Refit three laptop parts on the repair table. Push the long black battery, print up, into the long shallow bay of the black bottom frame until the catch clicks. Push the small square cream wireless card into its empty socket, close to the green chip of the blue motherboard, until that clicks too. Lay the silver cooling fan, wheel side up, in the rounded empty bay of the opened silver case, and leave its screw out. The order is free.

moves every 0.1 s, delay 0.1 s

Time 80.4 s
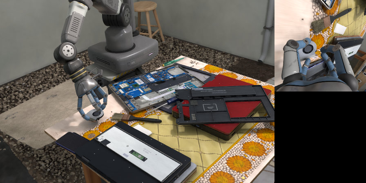C531 R459658480544585471510463408038t500459623i510500616m500511616r448500623e453572550

R504498505499496503500
R510496511499491505500
R516495517499486508500
R519494522498482510500
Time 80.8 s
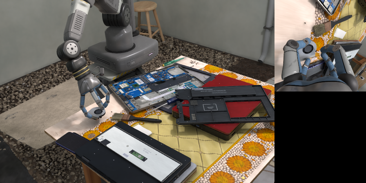C531 R462657483542587474521463410038t500459623i510500616m500511616r448500623e454570551

R521494526498480511500
R523494528499478511500
R524494528499477511500
R523495528500477510500
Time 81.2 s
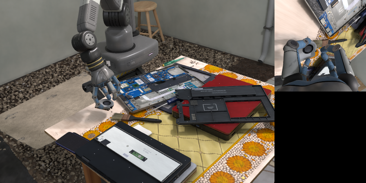C531 R471655495534593483554466423038t500459623i510500616m500511616r448500623e461562556

R523496528501476509500
R523496528501476509500
R523496528501476508500
R522497529502476507500
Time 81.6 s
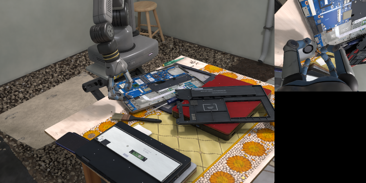C531 R481654508524597494582476448038t500459623i510500616m500511616r448500623e469556563

R522498529503476507500
R522497529504476506500
R522497529504476505500
R522498528504475505500
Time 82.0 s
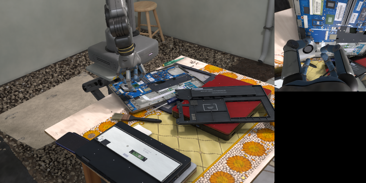C531 R490653521514599505597487481038t500459623i510500616m500511616r448500623e475553568

R522499529505475504500
R522499529506476503500
R522499528507476503500
R522499529507476502500
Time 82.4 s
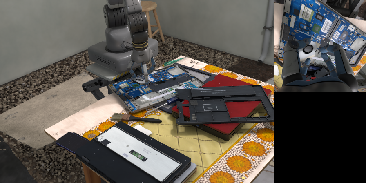C531 R500653534504599516598493518038t500460623i510500616m500511616r448500623e480552572

R522500529508476501500
R522500528508476500500
R522500527509476499500
R522501528510476499500
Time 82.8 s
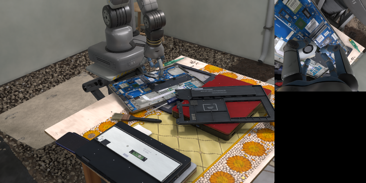C531 R509653547494596527585491552038t500460623i510500616m500511616r448500623e487552574

R522502528510477499500
R522501528510477498500
R522501528511478497500
R522502527512479497500
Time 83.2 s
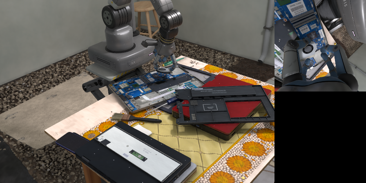C531 R519654559483591537561480576038t500460623i510500616m500511616r448500623e495555575

R520503524511481496500
R516503520509484496500
R511502514507488497500
R507501509505492498500
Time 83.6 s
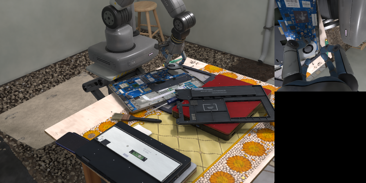C531 R527656569476586545538465586038t500460623i510500616m500511616r448500623e503559575

R503500505
hold
hold
hold
hold
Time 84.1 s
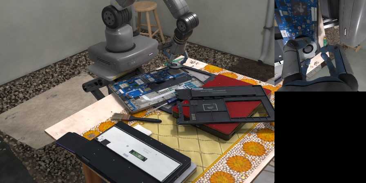C531 R529656571475585547533462586038t500460623i510500616m500511616r448500623e505560575

hold
R498498499
hold
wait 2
R499505500499501499500
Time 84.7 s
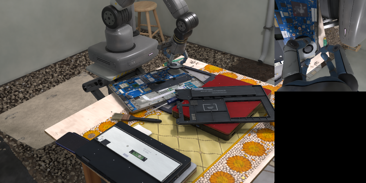C531 R528656571475585547533462586038t500460623i510500616m500511616r448500623e505560575

R498510499
R498510499499501499500
R499508500
R499506500
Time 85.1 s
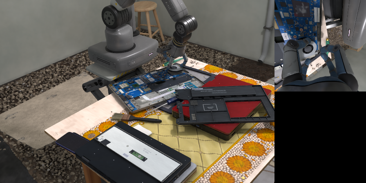C531 R528660571476586546534463586038t500460623i510500616m500511616r448500623e506561574

R499505500
R499503500
hold
hold
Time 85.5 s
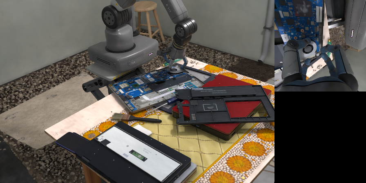C531 R528662571476586546534463586038t500460623i510500616m500511616r448500623e507562573

hold
Rt500514497i504500501m500503501r527500497
Rt500503499i520500506m500519506r516500499
Rt500490501i538500508m500537508r502500501
Rt500486500i540500505m500539505r497500500
Rt500486500i529500501m500528501r494500500
Rt500493500i515500499
